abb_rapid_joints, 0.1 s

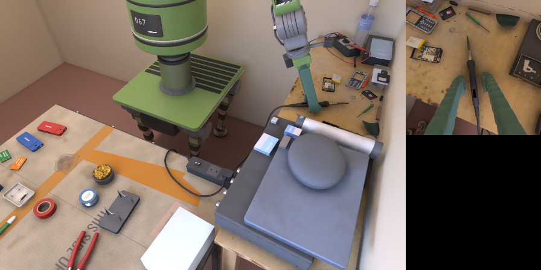R joints -72 63 89 60 20 79, 192 689 129, -19 36 -91, 88 47 0, 40. Torso joints 43. Camera 1035 729 783, -59 -35 -73, -47 88 -4
MoveAbsJ [-72.3,63.4,89.1,59.6,19.8,78.9], vmax, fine, tool0;
g_MoveTo 40.3;
Set_torso [42.8];

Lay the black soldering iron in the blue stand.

g_MoveTo 1.0;
